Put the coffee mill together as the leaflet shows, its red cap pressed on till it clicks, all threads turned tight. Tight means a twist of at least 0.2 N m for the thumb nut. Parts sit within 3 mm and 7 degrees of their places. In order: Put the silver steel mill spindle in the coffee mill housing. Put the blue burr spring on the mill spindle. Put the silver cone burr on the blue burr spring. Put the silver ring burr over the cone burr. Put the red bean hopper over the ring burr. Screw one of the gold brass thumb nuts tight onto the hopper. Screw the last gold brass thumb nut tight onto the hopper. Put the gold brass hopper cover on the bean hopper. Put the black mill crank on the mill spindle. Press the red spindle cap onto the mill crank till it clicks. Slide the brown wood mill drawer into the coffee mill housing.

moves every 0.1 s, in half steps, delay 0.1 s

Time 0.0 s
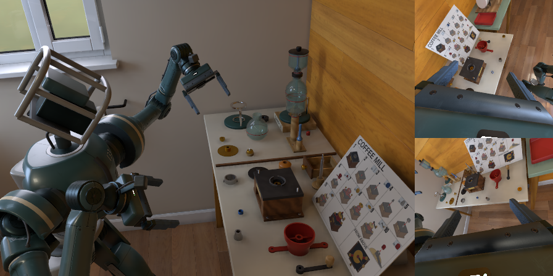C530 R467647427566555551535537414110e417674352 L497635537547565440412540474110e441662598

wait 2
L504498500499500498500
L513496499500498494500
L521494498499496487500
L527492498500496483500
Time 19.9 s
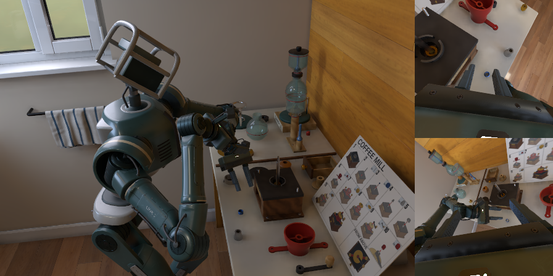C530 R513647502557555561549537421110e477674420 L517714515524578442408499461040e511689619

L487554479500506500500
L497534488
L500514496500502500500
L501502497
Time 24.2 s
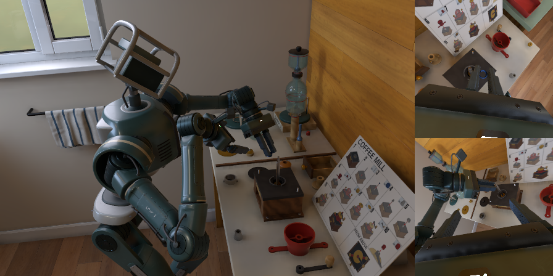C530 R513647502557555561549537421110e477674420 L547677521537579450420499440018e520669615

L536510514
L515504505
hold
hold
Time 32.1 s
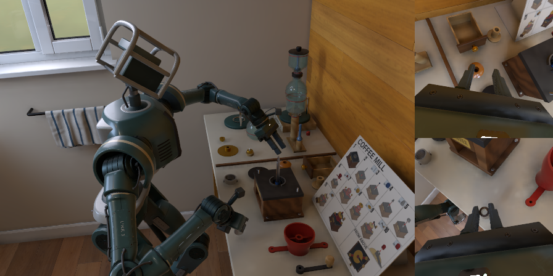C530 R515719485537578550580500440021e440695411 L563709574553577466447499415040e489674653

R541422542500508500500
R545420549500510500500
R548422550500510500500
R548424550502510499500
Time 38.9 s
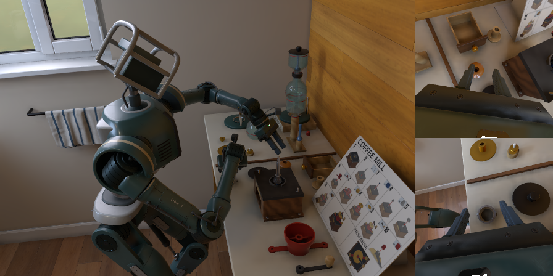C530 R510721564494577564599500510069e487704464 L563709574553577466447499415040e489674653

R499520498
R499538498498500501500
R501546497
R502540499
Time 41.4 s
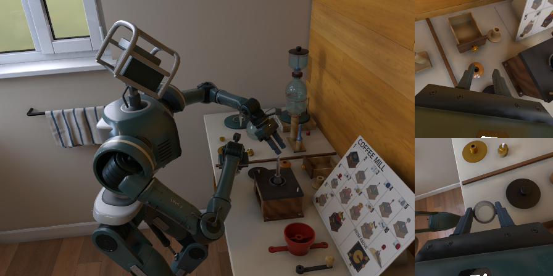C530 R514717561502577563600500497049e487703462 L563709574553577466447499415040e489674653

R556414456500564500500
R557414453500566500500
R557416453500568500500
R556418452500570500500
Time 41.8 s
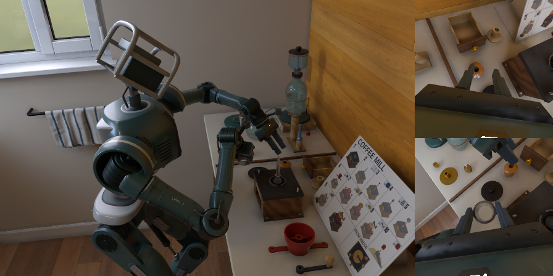C530 R527696551534577553584500446049e492695461 L563709574553577466447499415040e489674653

R557420449500570500500
R556424447500570500500e537426507
R556430447500568500500e537402491
R557440445499562498500e530392477
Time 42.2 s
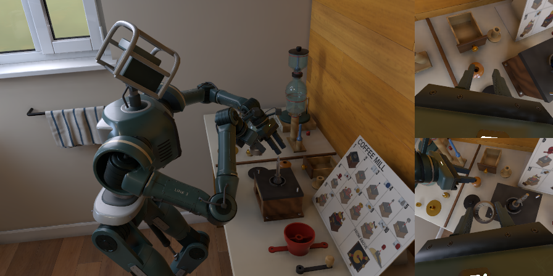C530 R538681541554577533552500415049e498685462 L563709574553577466447499415040e489674653

R554460446500544500500e514410466
R550482448500524500500e501450465
R548504453500510500500e493486466
R544524459
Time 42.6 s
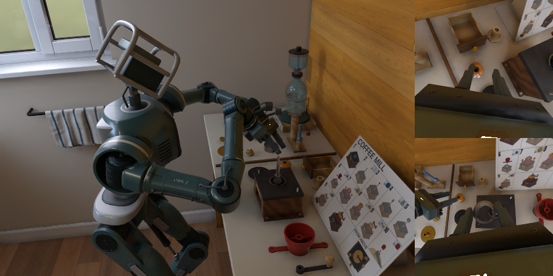C530 R549674530562577517526500404049e502667456 L563709574553577466447499415040e489673653

R527550476
R510574492
R500586500
R498584501
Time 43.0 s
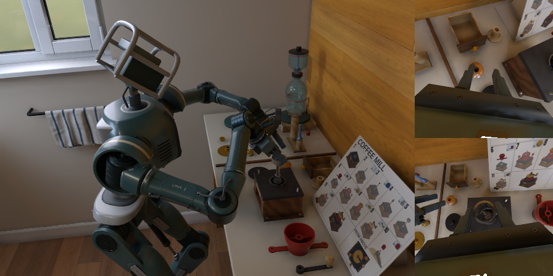C530 R554687525562577516526499403049e499672451 L563709574553577466447499415040e489674653

R497576499
R497562499
R498538501
R500516500
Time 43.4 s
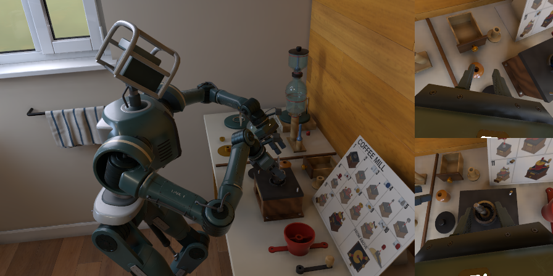C530 R554702525562577516526499403049e495682449 L563709574553577466447499415040e489674653

hold
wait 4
R498502501
R498506501
R498510501
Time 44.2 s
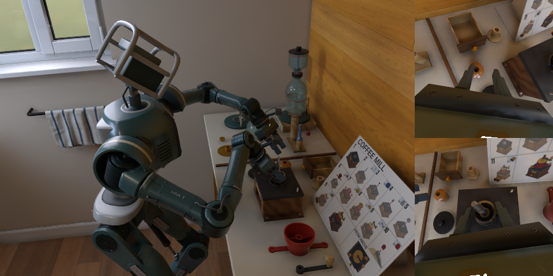C530 R554703525562577516526499403049e495682449 L563709574553577466447499415040e489674653

R499510498
R499508498
R498508501
R498508501
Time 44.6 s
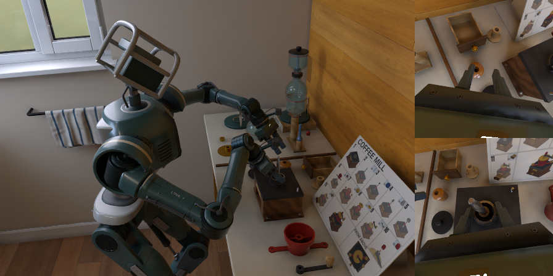C530 R554705525562577516526499403049e494683448 L563709574553577466447499415040e489674653

hold
R500500500
R500498500500502500500
hold
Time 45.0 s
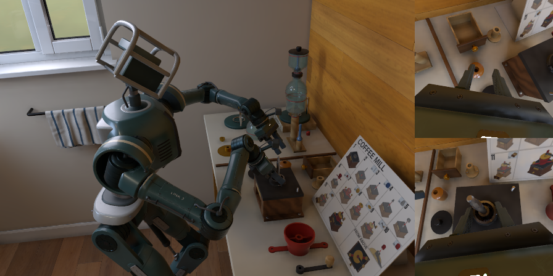C530 R554706525562577516526499403049e494684448 L563709574553577466447499415040e489674653

hold
R500500500500500500517
hold
hold
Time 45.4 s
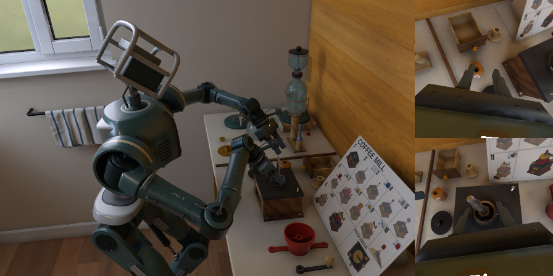C530 R554706525562577516525499403057e494684449 L563709574553577466447499415040e489674653

hold
hold
hold
R485484495
R470468490500500500540
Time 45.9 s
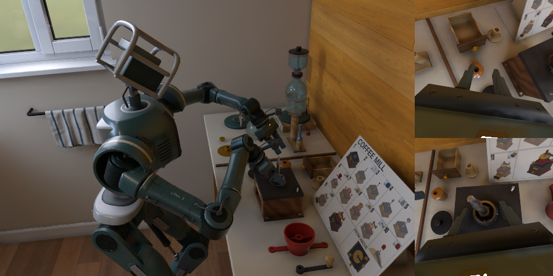C530 R553706525562577516525499403066e494684449 L563709574553577466447499415040e489674653

R460460481502496499540
R456462470500492500540
R455472447500486500534
R458484428500480500500
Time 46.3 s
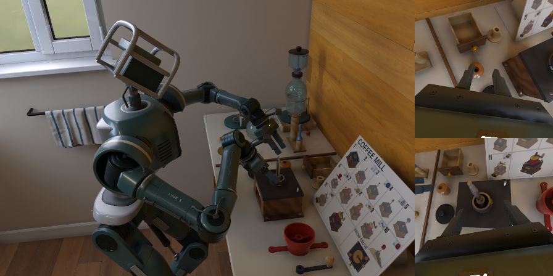C530 R544698520561577519529500404089e493682443 L563709574553577466447499415040e489674653

R465494413500474500500
R475498406500470500500
R490502405500468500500
R505506405500466500500
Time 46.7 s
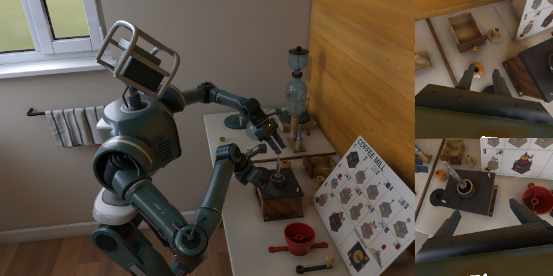C530 R538696501557576530548499412110e478680423 L563709574553577466447499415040e488674653

R521508407500466500500
R533508411500466500500
R547510419500466500500
R559514427502468499500
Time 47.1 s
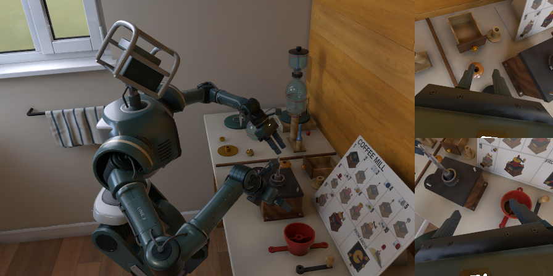C530 R543698481547576544568500427110e463677411 L563709574553577466447499415040e488674653

R570520437502472499500
R570526448499474498500
R555536471497482499500
R536540492497490499500
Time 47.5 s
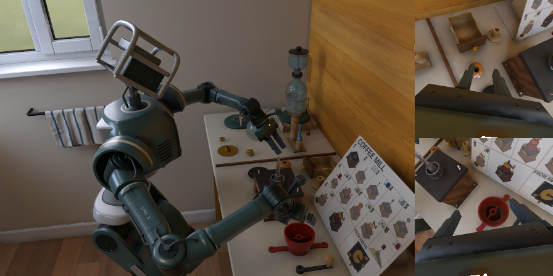C530 R558704468537576553582500443110e469678415 L563709574553577466447499415040e489674653

R516530502
R505516502
hold
R500502500500500500500
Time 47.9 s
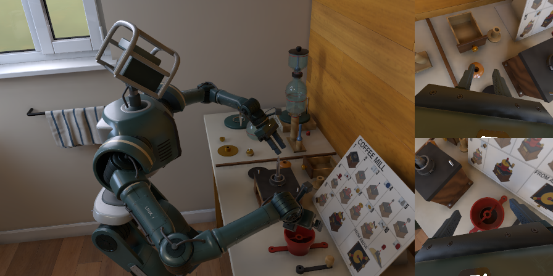C530 R560708469536576553583500444110e470680416 L563709574553577466447499415040e489674653

R500500500
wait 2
R501516502
R501534502
R500544500
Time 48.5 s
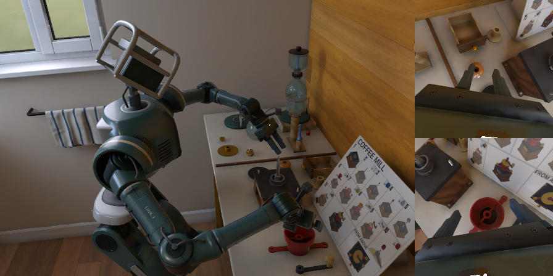C530 R561709469536576554583500444110e470680417 L563709574553577466447499415040e489674653

R500542500500502500500
R500540500
R500534500
R500522500
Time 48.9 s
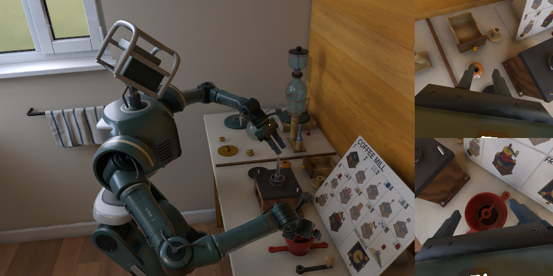C530 R561718469537576553583500444110e469684417 L563709574553577466447499415040e489674653

R500512500
hold
hold
hold
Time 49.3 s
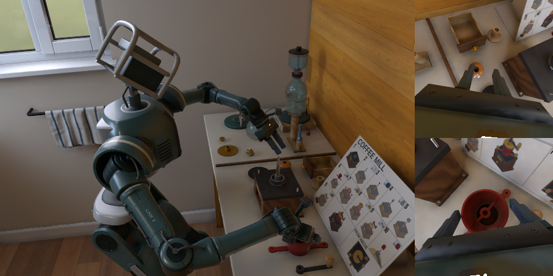C530 R561721469537576553582500443110e469685418 L563709574553577466447499415040e489674653

hold
hold
R500500500500500500475
hold
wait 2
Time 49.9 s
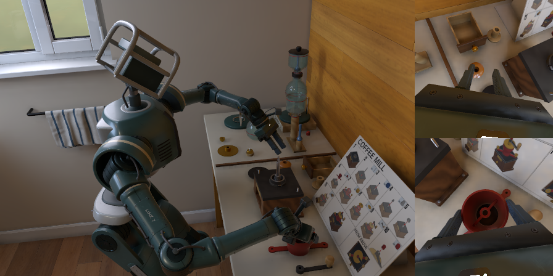C530 R561721469537576553582500443096e469685418 L563709574553577466447499415040e489674653

hold
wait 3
R500478500
R500456504500502500500
R501436513500506500500
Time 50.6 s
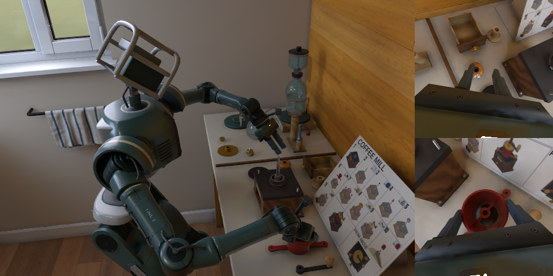C530 R561719469537576553582500443096e469684418 L563709574553577466447499415040e489674653

R498432522500512500500
R499424539499522498500
R496422553500530500500
R494422561502534499500
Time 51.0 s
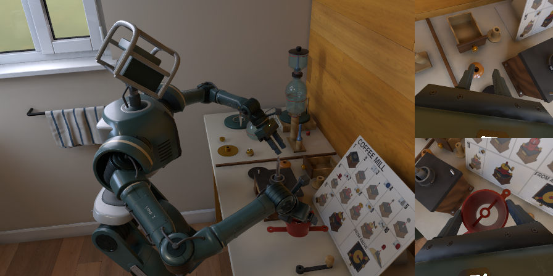C530 R560704475543577548575499433096e470679416 L563709574553577466447499415040e489674653

R493422563502534499500
R493424563500536500500
R493426563500536500500
R495428562502536499500
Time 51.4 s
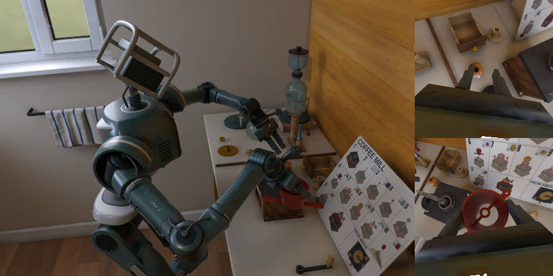C530 R559687489554576535555499416096e477673420 L563709574553577466447499415040e489674653

R494428561502536499500
R492432561500536500500
R490436562500536500500
R491444564502534499500
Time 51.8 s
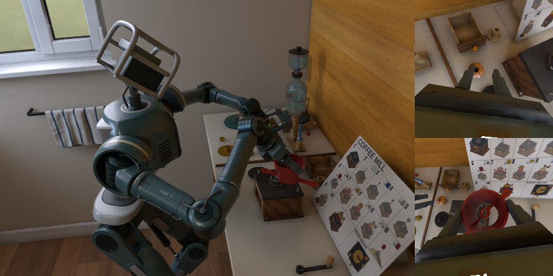C530 R557672502562576520531499405096e489665430 L563709574553577466447499415040e489674653

R491456564502528499500
R489474565500518500500
R489492565500508500500
R492512559
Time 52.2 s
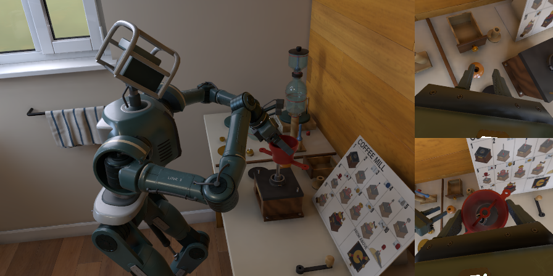C530 R555665516565576509514500401096e499656445 L563709574553577466447499415040e489674653

R492530551
R494546528
R497552510
R499536498
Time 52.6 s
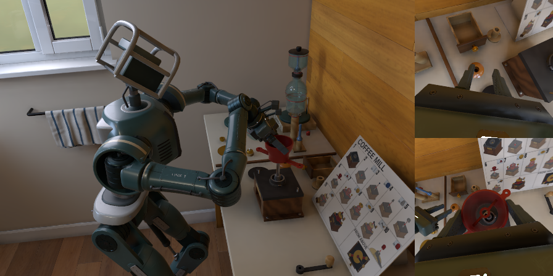C530 R554672525565576508513499401096e502658453 L563709574553577466447499415040e489674653

R500514500
hold
R500500500
R499500498
R499500498500502500500
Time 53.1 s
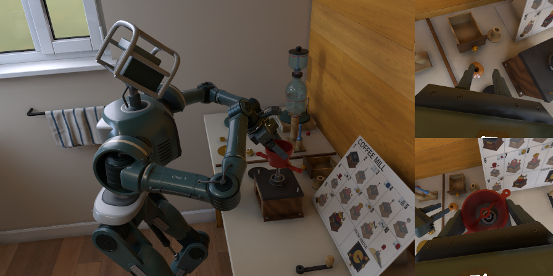C530 R554675525565576509513500401096e501661452 L563709574553577466447499415040e489674653

hold
hold
hold
R499512503
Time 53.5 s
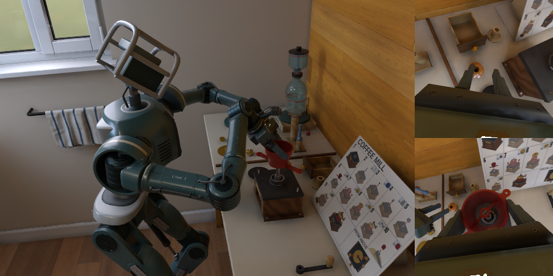C530 R554676524565576508513500401096e501661452 L563709574553577466447499415040e489674653

R497528503500498500500
R499544503
R500552500
R498556501
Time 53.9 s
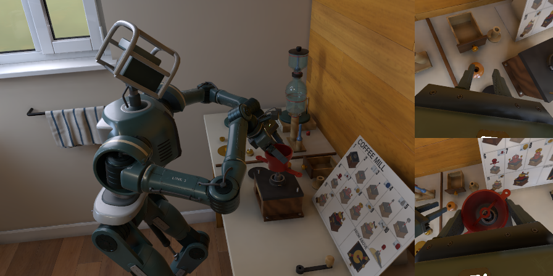C530 R554681525565576508513500401096e501664451 L563709574553577466447499415040e489674653

R498550501
R500532500
R500514500
hold
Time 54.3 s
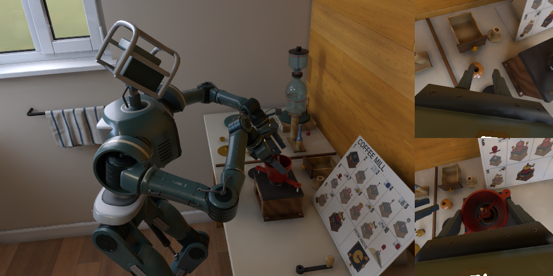C530 R554691525565576508513500401096e499670450 L563709574553577466447499415040e489674653

hold
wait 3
R499502498
R499506498
R499510498501500502500
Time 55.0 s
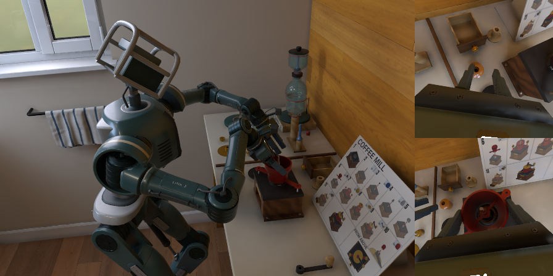C530 R554692525565576508513500401096e499670450 L563709574553577466447499415040e489674653

R500510500
R500510500
R500510500
R500510500
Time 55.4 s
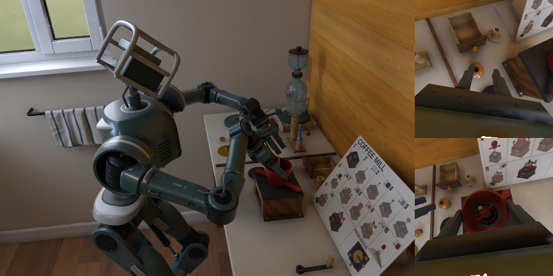C530 R554695525564576509513500401096e499671450 L563709574553577466447499415040e489674653

R500510500
R498508501
R498504501
hold
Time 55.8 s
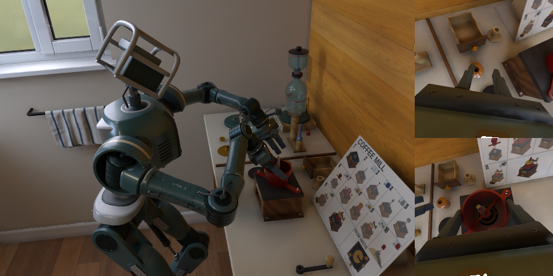C530 R554697525564576509513500401096e499672450 L563709574553577466447499415040e489674653

hold
R501500502
hold
R499500503
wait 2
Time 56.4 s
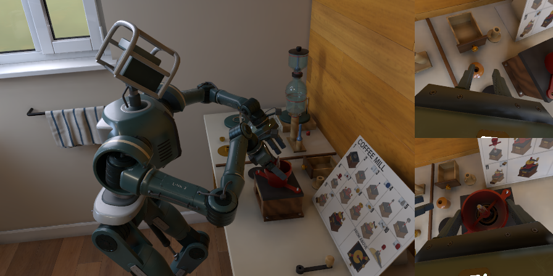C530 R554697525564576508513500401096e499673450 L563709574553577466447499415040e489674653

R501500502498500501514
hold
R500502500
hold
